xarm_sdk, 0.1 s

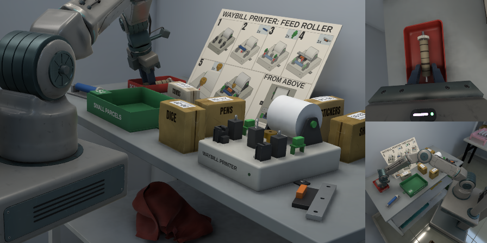R 748 303 23, 42 6 -90, -28 -94 -20, 29. Base. Camera -580 -784 399, 78 56 -28, 59 -80 5
arm.set_servo_cartesian([747.8, 302.8, 23.4, -167.6, -22.3, -21.5])
arm.set_gripper_position(227)
base.move(0.0, 0.0, 0.0)

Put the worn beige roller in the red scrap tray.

arm.set_servo_cartesian([747.9, 302.9, 50.2, -167.7, -22.3, -21.4])
base.move(0.1, 0.0, 0.0)
